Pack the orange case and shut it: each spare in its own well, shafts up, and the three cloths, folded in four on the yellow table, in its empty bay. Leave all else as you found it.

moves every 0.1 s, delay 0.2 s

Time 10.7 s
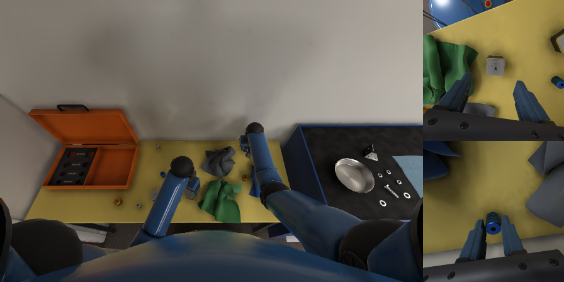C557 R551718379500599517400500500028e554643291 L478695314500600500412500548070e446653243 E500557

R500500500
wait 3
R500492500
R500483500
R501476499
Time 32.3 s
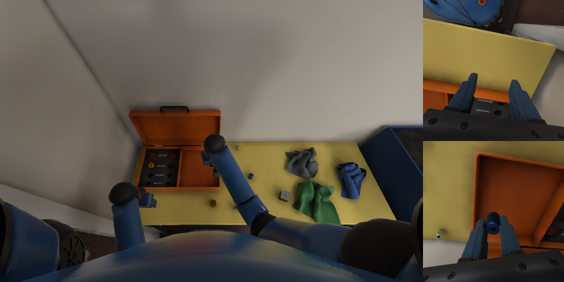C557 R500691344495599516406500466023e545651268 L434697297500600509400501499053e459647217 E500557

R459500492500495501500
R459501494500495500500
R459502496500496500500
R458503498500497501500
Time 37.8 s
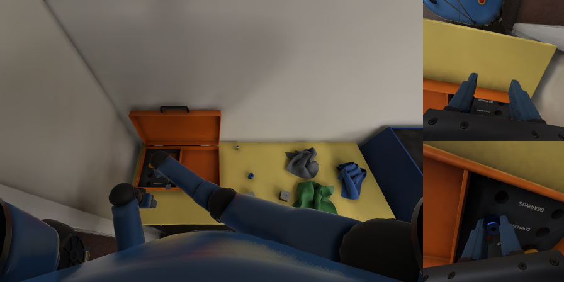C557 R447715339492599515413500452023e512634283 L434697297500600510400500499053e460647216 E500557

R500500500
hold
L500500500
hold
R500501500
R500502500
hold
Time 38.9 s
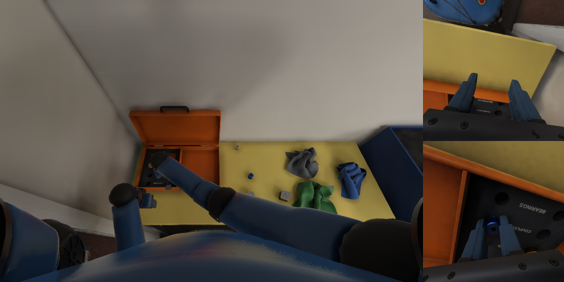C557 R447716339492599515413500452023e511634284 L434697297500600510400500499053e460647216 E500557

hold
R500500500
hold
hold
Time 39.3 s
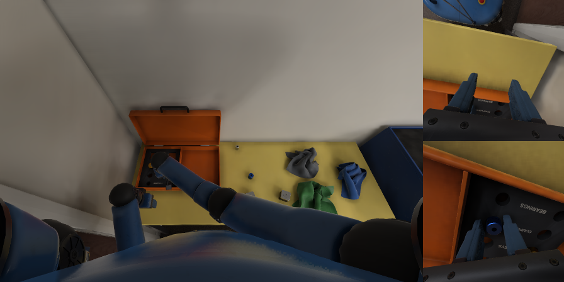C557 R447716339492599515413500452033e512634283 L434697297500600510400500499053e460647216 E500557

hold
R500492500
R500483500
R501475499
R503469499500500500503
R511471498500501500500
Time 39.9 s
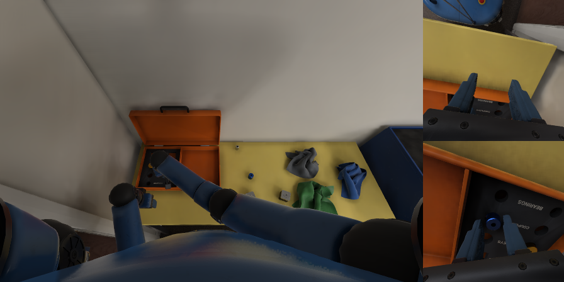C557 R447712339492599515413500452033e513635282 L434697297500600510400500499053e460647216 E500557

R521476497500503499504
R532484495500504499500
R541491494500505500505
R545494493499506500500
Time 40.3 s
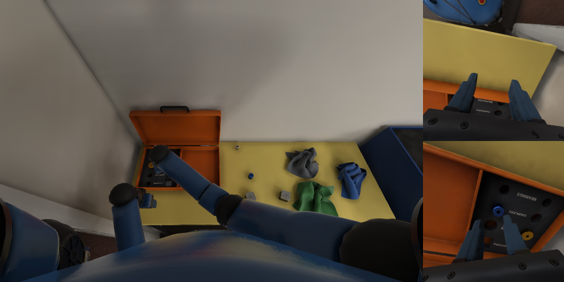C557 R452700338492598515412500453034e519640279 L434697297500600510400500499053e460647216 E500557

R545494493499506500500
R544495492500506499500
R544495492500506499505
R545494493500505499500
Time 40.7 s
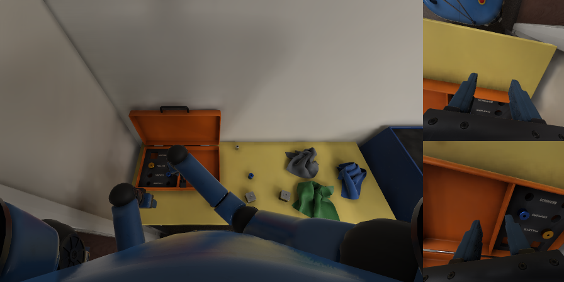C557 R468696335493599516409499459039e532647271 L434697297500600510400500499053e460647216 E500557

R545494493500505499500
R545495493500506500500
R545495493500506500504
R544494492500506499500
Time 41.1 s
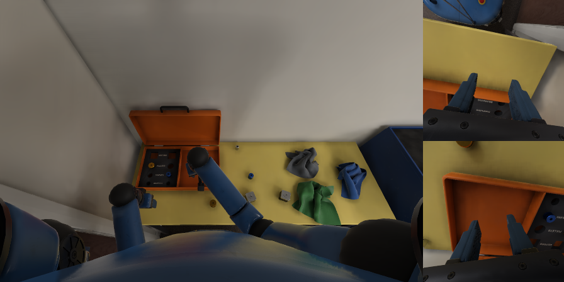C557 R490693332495599516405500468044e544652263 L434697297500600510400500499053e460647216 E500557

R544494492500506499500 L501500500
R544496492500506499500 L507500501499501500500
R544498492499506499503 L514500502499503500500
R544499491499507500500 L521500504498504500500
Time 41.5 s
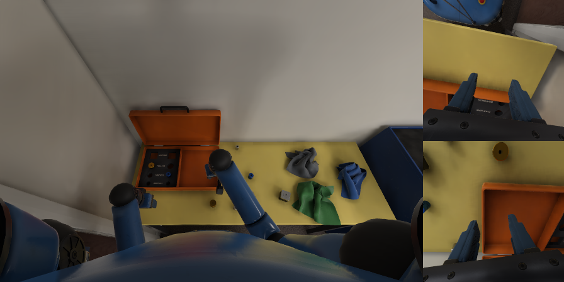C557 R509690328496598517403500477048e553653253 L434697297500600510400500499053e460647216 E500557

R544501490500508500500 L528500505498504500500
R544502490500508499500 L534499506497505500500
R543502490500507499503 L538499506497506500500
R544501490500507499500 L539500507497506500500
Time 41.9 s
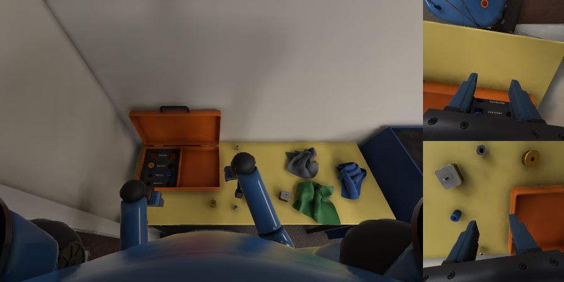C557 R529690324497599516401499487051e559653243 L443697299500600507400500504053e453648216 E500557

R544501490500508499500 L538501507497506500500
R544502490499508499500 L534500507497506499500
R544502490499508499500 L528499505497505499500
R544502490500508499500 L521499504498503500500
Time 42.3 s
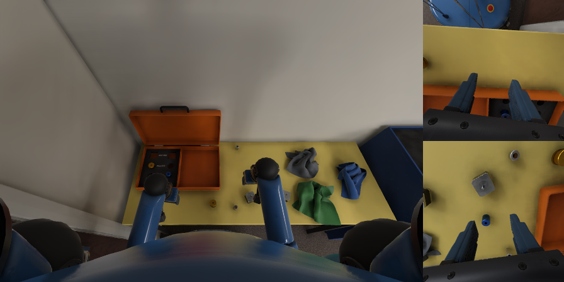C557 R549690320499599516400500498054e558652233 L460697302500600503401499513053e443650223 E500557

R544502490500508499503 L514500502499502500500
R544501490500508499500 L507500501
R544501490500507499504 L502500500
R544502490499507499500
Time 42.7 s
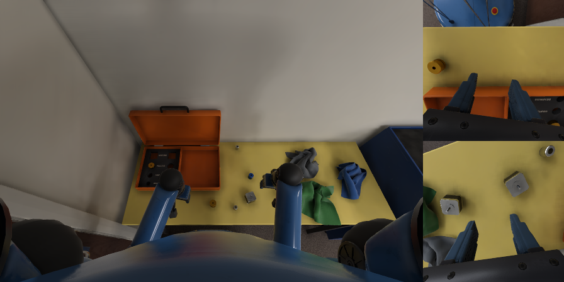C557 R568691315501599516401500511054e553652229 L469697303499600500402499519053e442652230 E500557

R543502490499508499500
R539502492500507499500
R534501493500506499500
R525501494499504500500
